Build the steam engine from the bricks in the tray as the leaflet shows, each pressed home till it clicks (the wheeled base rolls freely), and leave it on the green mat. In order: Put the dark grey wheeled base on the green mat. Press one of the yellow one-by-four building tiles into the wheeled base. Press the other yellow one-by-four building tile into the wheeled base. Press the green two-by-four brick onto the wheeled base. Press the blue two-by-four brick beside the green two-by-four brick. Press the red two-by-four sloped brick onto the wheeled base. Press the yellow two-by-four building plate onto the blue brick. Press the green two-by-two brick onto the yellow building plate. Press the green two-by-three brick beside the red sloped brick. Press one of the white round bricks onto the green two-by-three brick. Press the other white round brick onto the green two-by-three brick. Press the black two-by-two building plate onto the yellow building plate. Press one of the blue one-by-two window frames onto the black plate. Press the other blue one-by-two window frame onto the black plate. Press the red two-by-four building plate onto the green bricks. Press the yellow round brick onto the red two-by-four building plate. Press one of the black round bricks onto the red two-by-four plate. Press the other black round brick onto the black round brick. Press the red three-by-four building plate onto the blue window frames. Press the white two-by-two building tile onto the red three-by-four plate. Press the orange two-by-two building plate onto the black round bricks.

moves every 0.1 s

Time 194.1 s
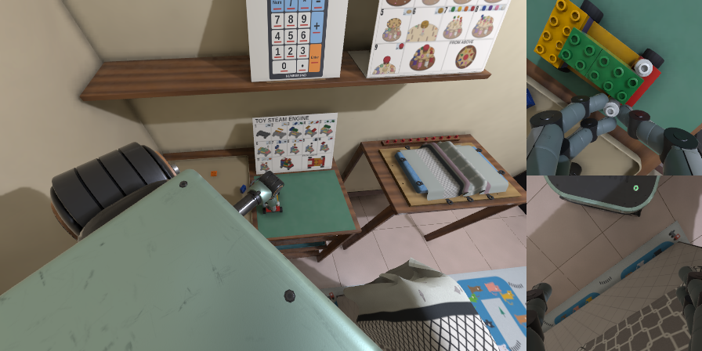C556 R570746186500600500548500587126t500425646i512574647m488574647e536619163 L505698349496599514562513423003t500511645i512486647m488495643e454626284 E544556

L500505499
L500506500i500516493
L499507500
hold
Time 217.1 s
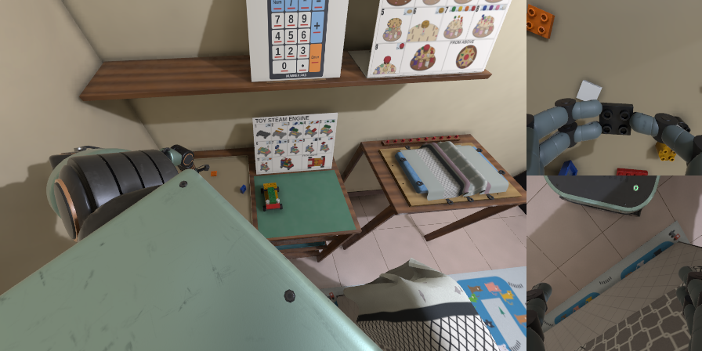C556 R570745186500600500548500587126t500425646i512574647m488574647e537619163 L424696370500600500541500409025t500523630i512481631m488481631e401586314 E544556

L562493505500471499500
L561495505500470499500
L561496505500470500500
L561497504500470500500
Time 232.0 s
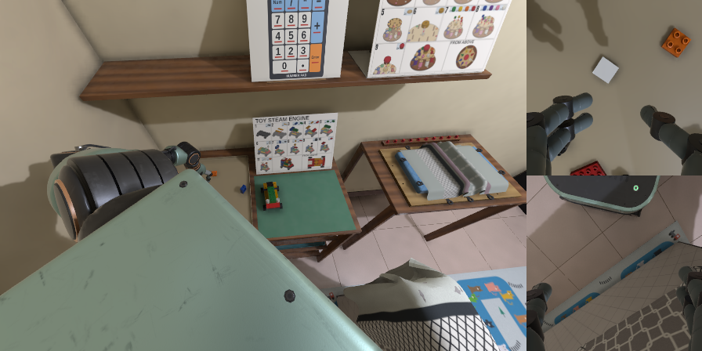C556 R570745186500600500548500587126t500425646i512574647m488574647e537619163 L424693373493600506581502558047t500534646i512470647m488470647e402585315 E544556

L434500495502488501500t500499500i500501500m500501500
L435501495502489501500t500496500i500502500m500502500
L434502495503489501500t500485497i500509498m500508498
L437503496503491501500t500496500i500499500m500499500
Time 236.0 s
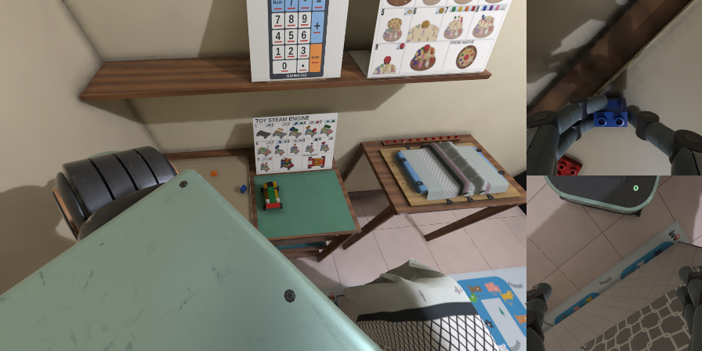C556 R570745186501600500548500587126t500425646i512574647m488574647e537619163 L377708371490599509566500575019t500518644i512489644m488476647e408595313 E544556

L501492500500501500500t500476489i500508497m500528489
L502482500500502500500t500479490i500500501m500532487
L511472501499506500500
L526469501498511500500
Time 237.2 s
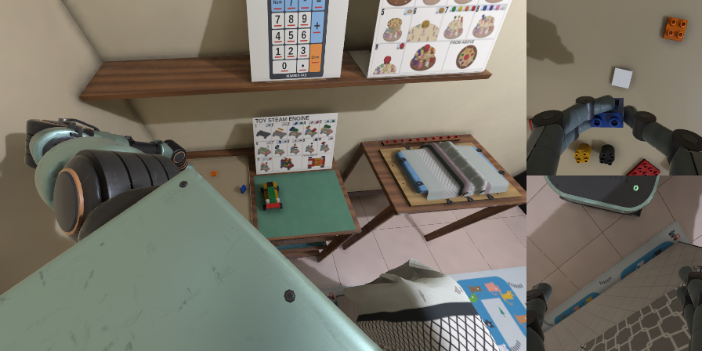C556 R570745186500600500548500587126t500425646i512574647m488574647e537619163 L420688372497600507599502516015t500515643i512492643m488474647e398571320 E544556

R500500499 L554495502498529498500
L555496502499530498500
L554496502500530498500
L553497502500530499500
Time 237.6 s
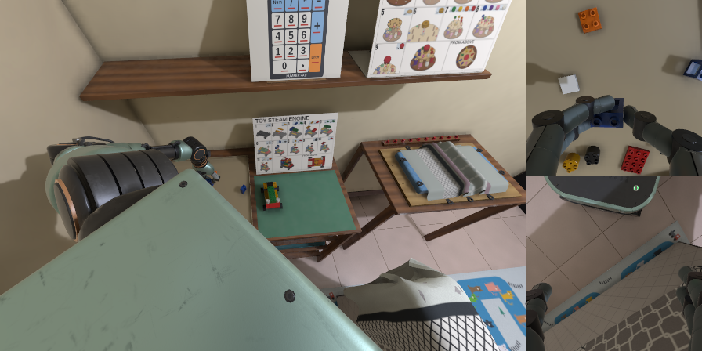C556 R570745186500600500548500587126t500425646i512574647m488574647e537619163 L442687374502600506597500474015t500515643i512492643m488474647e402584317 E544556

L553498502500530499500
L554498502500530498500i500499501m500533485
L554498502501530498500
L554498502501529498500
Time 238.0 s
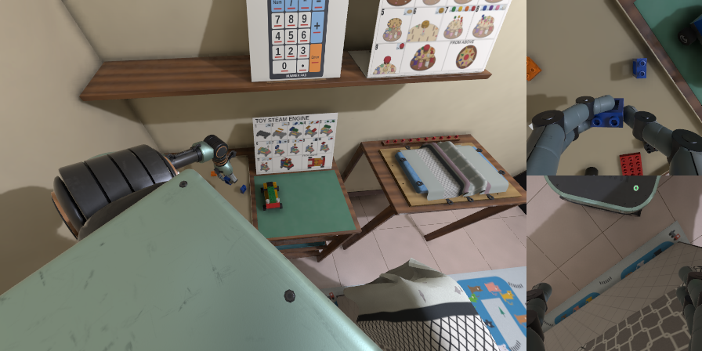C556 R570745186500600500548500587126t500425646i512574647m488574647e537619163 L464686375506600504577498436015t500515643i512492644m488474647e414600314 E544556

L555498502501528498500
L555499502502527498500
L557499502502527498500
L557499502502525498500
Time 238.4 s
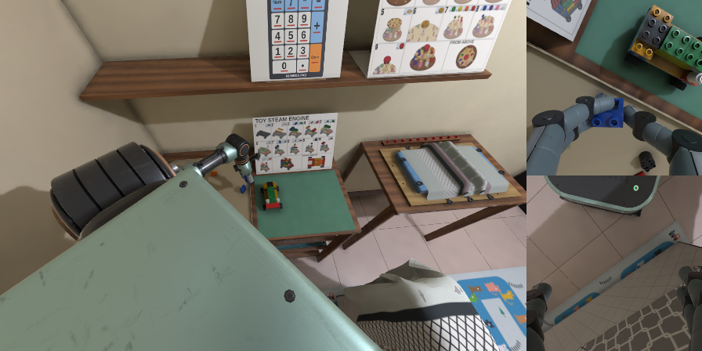C556 R570745186500600500548500587126t500425646i512574647m488574647e536619163 L486686376510599503547498412015t500515643i512492644m488474647e432613313 E544556

L557499502502523498500
L553499502502520499500t500480491i500498501m500534484
L550499502502517499500
L538499501502511499500
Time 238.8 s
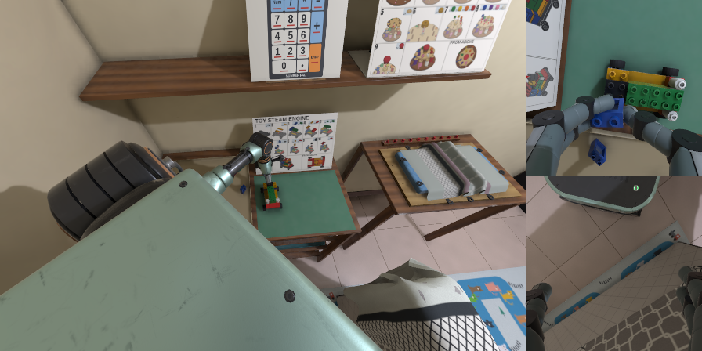C556 R570746186500600500548500587126t500425646i512574647m488574647e536619163 L508686377513599502519499402015t500515643i512492644m488474647e453618313 E544556

L526499500501507499500
L511499500
hold
L498499499
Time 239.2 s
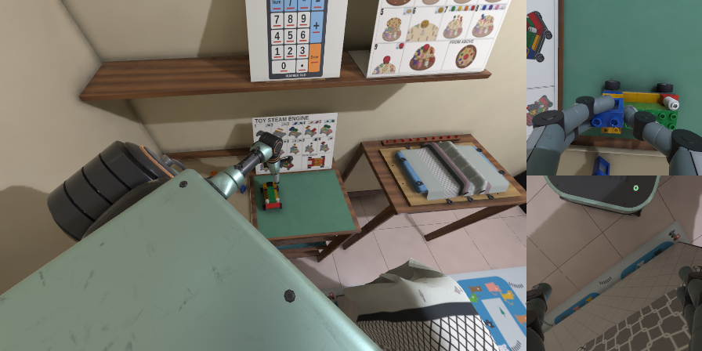C556 R569746186500600500548500587126t500425646i512574647m488574647e536619163 L515686377514599502513500401015t500515643i512492644m488474647e459619314 E544556

Li500497502
L500501498502502501500
L501507496505506505500
L501512495507509508500
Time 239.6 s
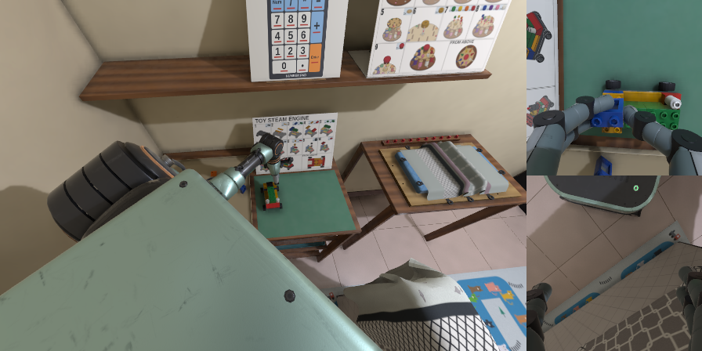C556 R570746186500600500548500587126t500425646i512574647m488574647e536619163 L516687377511599504509503400015t500515643i512492644m488474647e461619312 E544556

L501514496506507507500
L500512497504504504500m500535483
hold
L499502499
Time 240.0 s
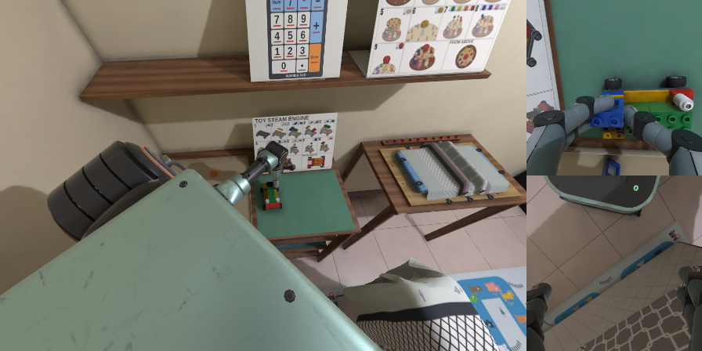C556 R569746186500600500548500587126t500425646i512574647m488574647e536619163 L515692376505599510502509400015t500515644i512492644m488474647e464621309 E544556

hold
hold
hold
L499500500500500499500
L499502500
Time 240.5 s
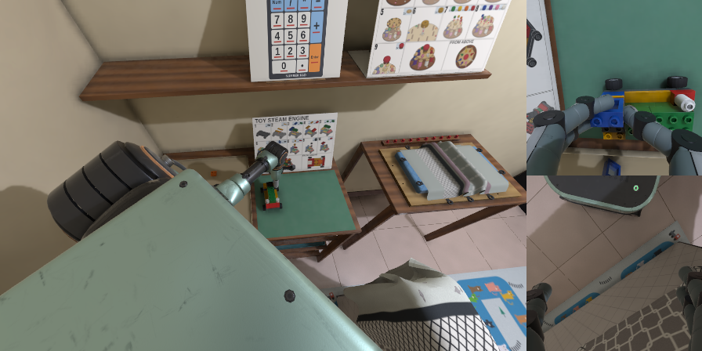C556 R569746186500600500548500587126t500425646i512574647m488574647e536619163 L515693376505599510502510400015t500515644i512492644m488474647e464621309 E544556

L499503499i500496502
L499503499
L499503499
L499504499
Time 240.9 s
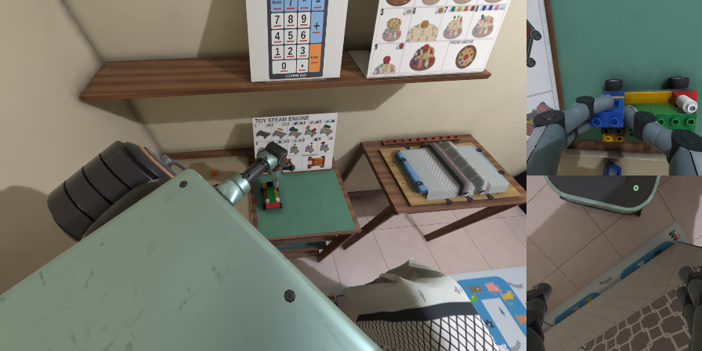C556 R570746186500600500548500587126t500425646i512574647m488574647e536619163 L516694377506599510502510401016t500515643i512491645m488474647e464621310 E544556

L499505498
L498507498t500481491m500533484
L498508498
hold
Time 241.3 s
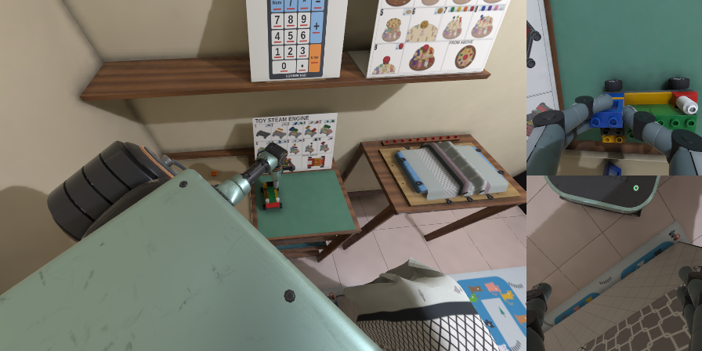C556 R570746186500600500548500587126t500425646i512574647m488574647e536619164 L516694377506599511502510401016t500514643i512490646m488473646e464621310 E544556

hold
L499502499500500500500t500483492i500499500
L500498500
L500497500t500483493m500535484
L500496500
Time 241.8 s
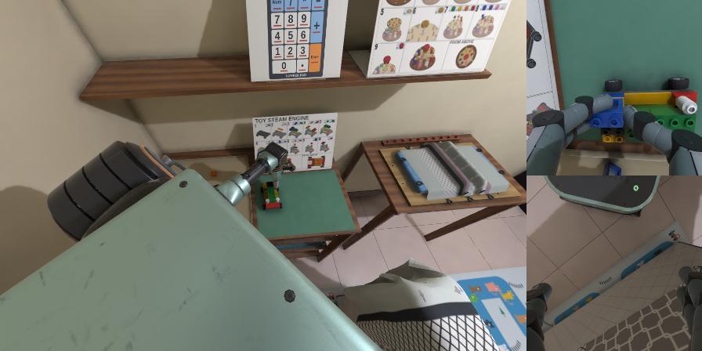C556 R570745186500600500548500587126t500425646i512574647m488574647e536619163 L516693376506599511502510401016t500515643i512490645m488474646e464621309 E544556

hold
hold
Lt500481491i500497501
hold
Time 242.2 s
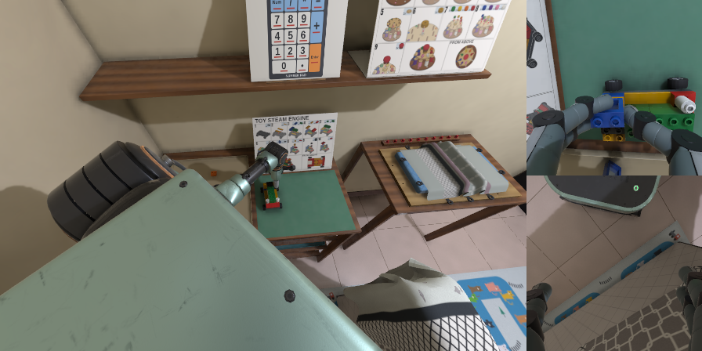C556 R570746186500600500548500587126t500425646i512574647m488574647e536619163 L516693376506599510502510401016t500515644i512491645m488474646e464621309 E544556

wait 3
L499499499
hold
hold
L499499500
hold
L499499499499500500500
L499500499496501500500
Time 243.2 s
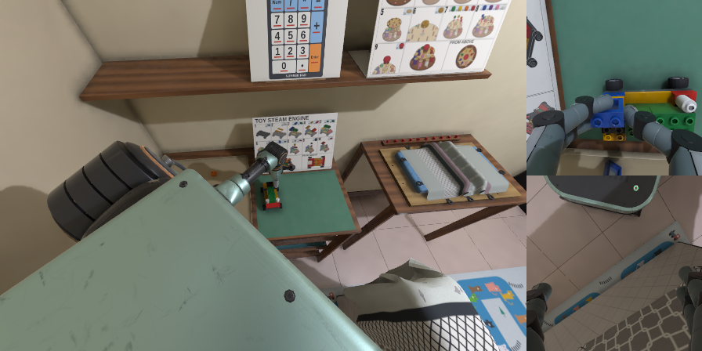C556 R570746186500600500548500587126t500425646i512574647m488574647e536619163 L516693376506599510502510401016t500515644i512491645m488474646e464621309 E544556

L499500499495501500500
L499501500
L499502499
L499503499
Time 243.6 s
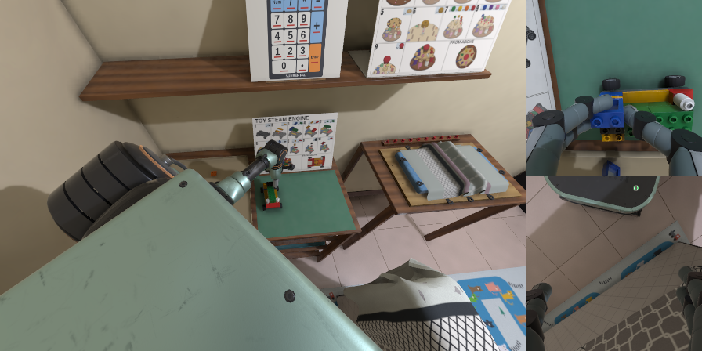C556 R570746186500600500548500587126t500425646i512574647m488574647e536619163 L515694376506600506501505400016t500515644i512491645m488474646e465620311 E544556

L499503498
L499505498
L499506499
L499507499
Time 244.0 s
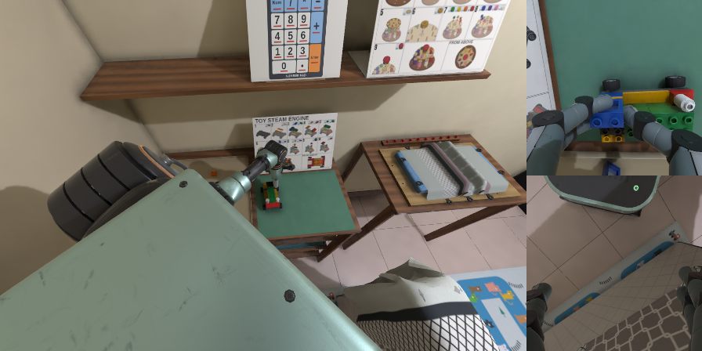C556 R570746186500600500548500587126t500425646i512574647m488574647e536619163 L516694377506600506501506400016t500515643i512490645m488474646e465620312 E544556

L499508499
L498508498m500533486
hold
hold
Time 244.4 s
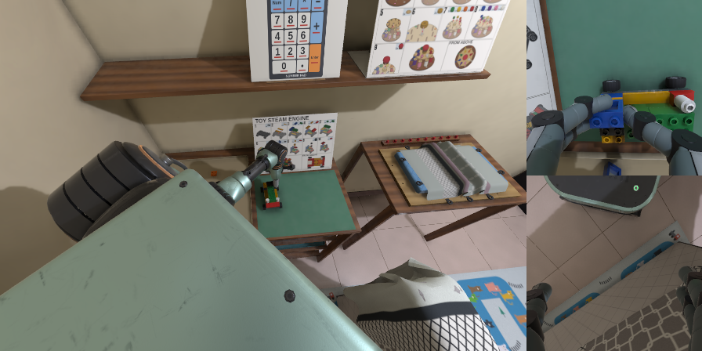C556 R570746186500600500548500587126t500425646i512574647m488574647e536619164 L516694378506600507501507400016t500515643i512490645m488474645e465620312 E544556

hold
L499503499
L499499500500500500500
L499497500
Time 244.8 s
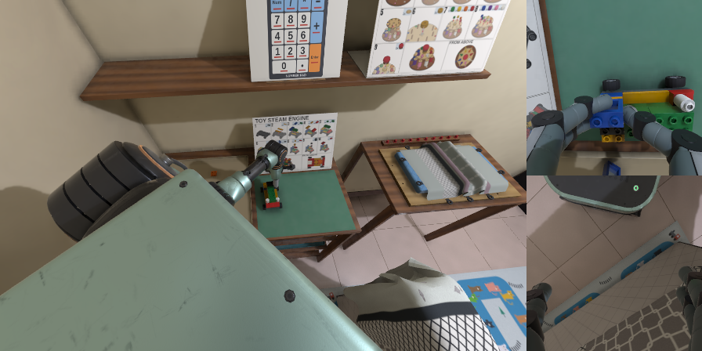C556 R570746186500600500548500587126t500425646i512574647m488574647e536619163 L516694377506600506501506400016t500515643i512490645m488474646e465620312 E544556

L500496500m500534485
hold
hold
hold
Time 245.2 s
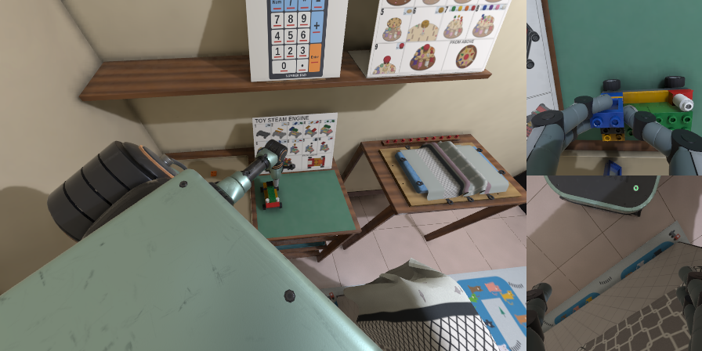C556 R569745186500600500548500587126t500425646i512574647m488574647e536619163 L516693377506600507501507400016t500515644i512490645m488474646e465620311 E544556

hold
L498499500
L498500500499500500500
L498501499
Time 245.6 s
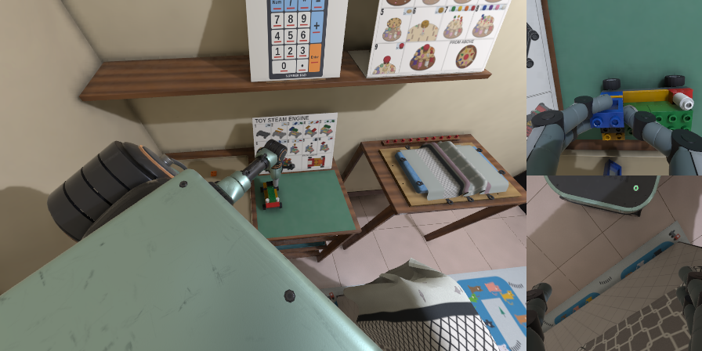C556 R570746186500600500548500587126t500425646i512574647m488574647e536619163 L515693377506600506501506400016t500515644i512490645m488474646e465620311 E544556

L499502499
L499503499
L499503499
L499504499
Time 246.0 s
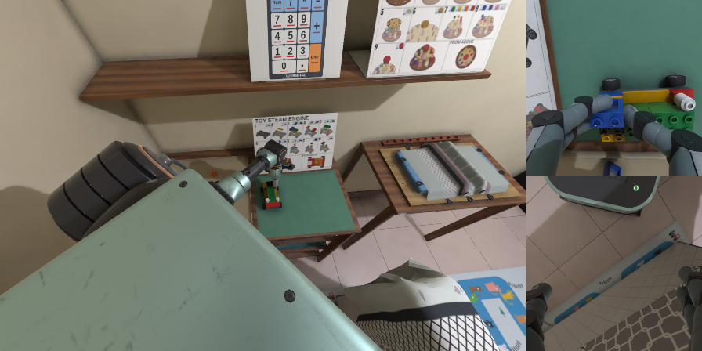C556 R570746186500600500548500587126t500425646i512574647m488574647e536619163 L515694377506600506501506400016t500515644i512490645m488474646e465620312 E544556

L499505499
L499505499
L499505499
hold
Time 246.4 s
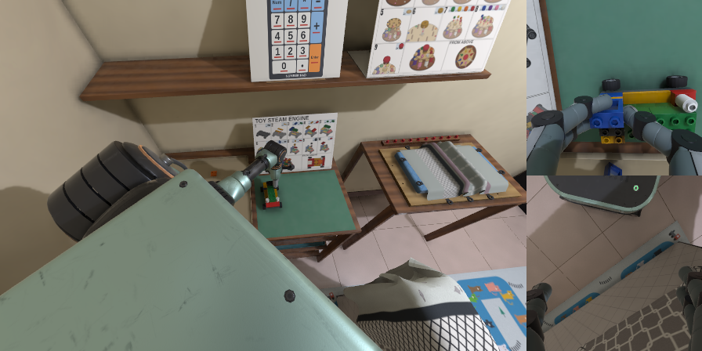C556 R570746186500600500548500587126t500425646i512574647m488574647e536619163 L515695378506600506501506400016t500515643i512490645m488474646e465619312 E544556

hold
hold
hold
hold
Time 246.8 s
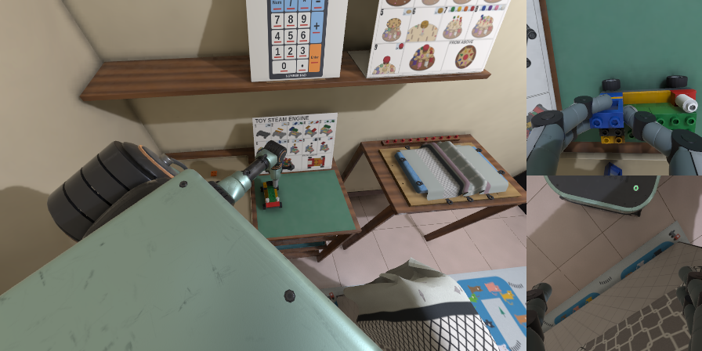C556 R570746186500600500548500587126t500425646i512574647m488574647e536619163 L515695378506600506501506400016t500515643i512490645m488474646e465619312 E544556

hold
L499501499t500484494m500527489
L499499499500500500500t500493498i500499501m500513497
L499498500t500501500i500499500m500499500
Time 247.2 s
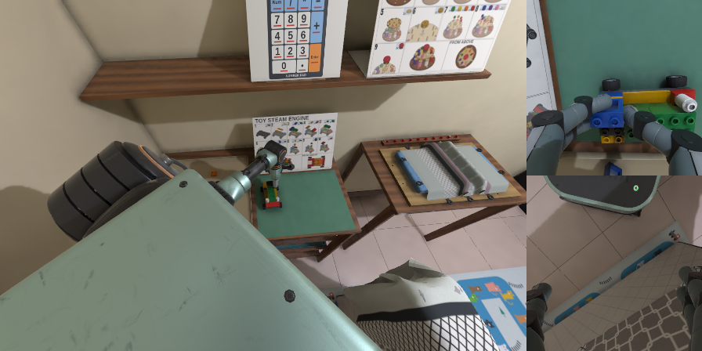C556 R570746186500600500548500587126t500425646i512574647m488574647e536619163 L515694377506600506501506400018t500516644i512489646m488473646e465619312 E544556

Lt500502500i500498500m500499500
Lt500503500i500496500m500498500
Lt500504500i500495500m500497500
L499498499t500510501i500483501m500493500
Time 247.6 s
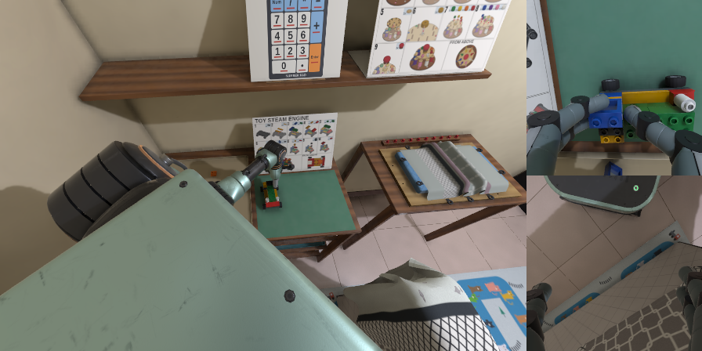C556 R569746186500600500548500587126t500425646i512574647m488574647e536619163 L515694377506600506501506400026t500520644i512485645m488469646e465620312 E544556

L499496499t500510501i500481501m500492500
L499487499i500484500m500495500
L497477499500501500500i500495500m500499500
L482471500500505501500t500502500i500501500m500503500
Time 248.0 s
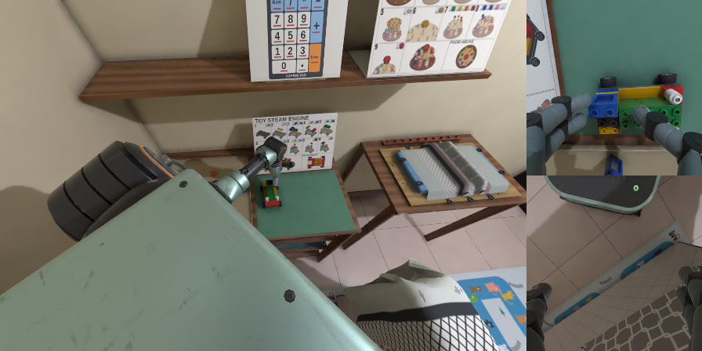C556 R569746186500600500548500587126t500425646i512574647m488574647e536619163 L514688377506600506500506400045t500528645i512469646m488464646e463620311 E544556

L465472500499510502500m500505500
L450481499499516502500m500506500
L444492499498519502500m500505500
L441503499498522503500
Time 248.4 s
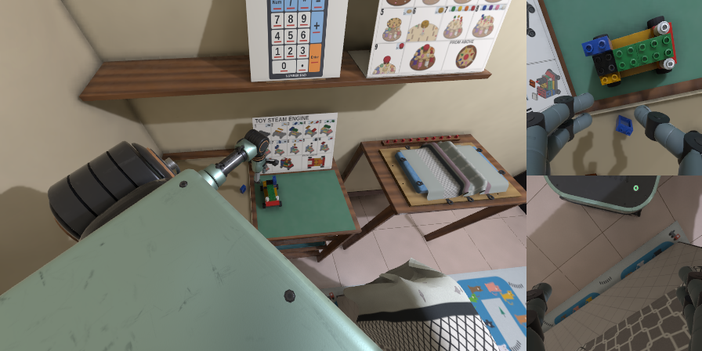C556 R570746186500600500548500587126t500425646i512574647m488574647e536619163 L497682377504600504480505402042t500529645i512471646m488469646e445617313 E544556

L445510500498522503500
L453520500498520503500
L464528500498516502500
L478530499499512502500
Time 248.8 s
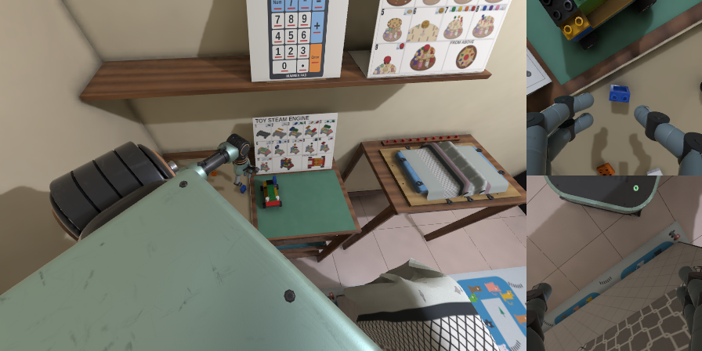C556 R570745186500600500548500587126t500425646i512574647m488574647e537619163 L478690377501600501454501411042t500529645i512471646m488471646e433613314 E544556

L489526499499508501500
L497515499
hold
hold
hold
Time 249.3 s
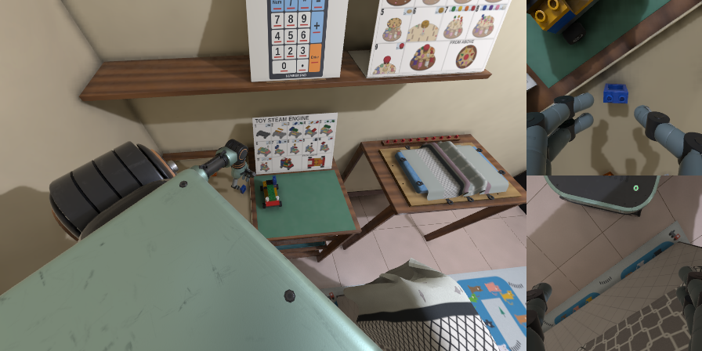C556 R570746186500600500548500587126t500425646i512574647m488574647e536619163 L475697377500600500448500415042t500529645i512471646m488471646e435614313 E544556

hold
L501511498
L501522496
L501526497
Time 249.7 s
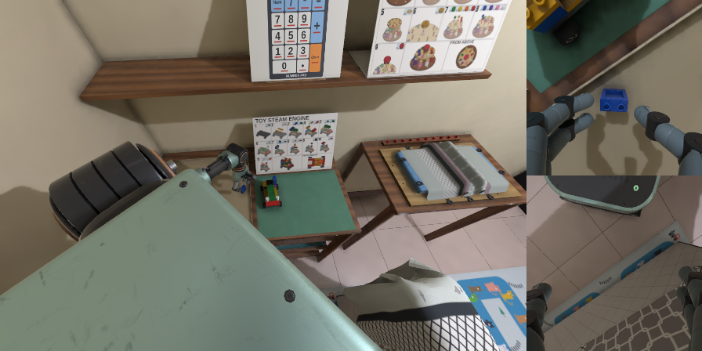C556 R570745186500600500548500587126t500425646i512574647m488574647e536619163 L475703376500600499448500415042t500529645i512471646m488471646e437615313 E544556

L500521498
L500513499
hold
hold
hold
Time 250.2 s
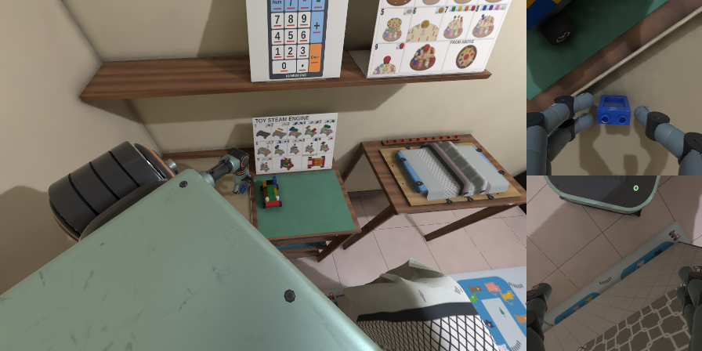C556 R570746186500600500548500587126t500425646i512574647m488574647e536619163 L475708376500600500448500415042t500529645i512471646m488471646e441616313 E544556

Lt500493500i500508500m500508500
Lt500489500i500511500m500511500
Lt500489500i500511500m500511500
Lt500499500i500501500m500501500
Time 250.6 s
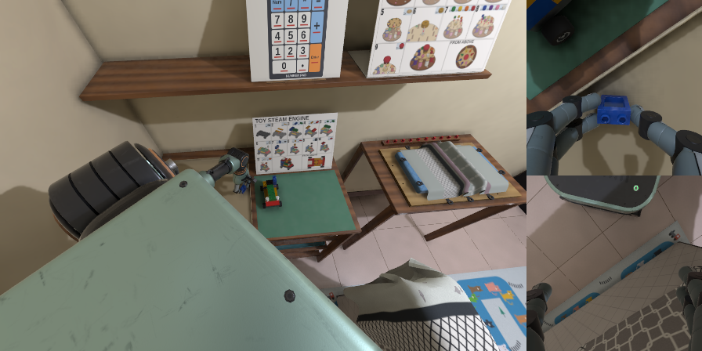C556 R570746186500600500548500587126t500425646i512574647m488574647e536619163 L475707376500600500448500415027t500523646i512478647m488479647e441616313 E544556

Lt500490496i500507497m500507497
Lt500479491i500515494m500515494
Lt500475488i500520492m500519492
hold
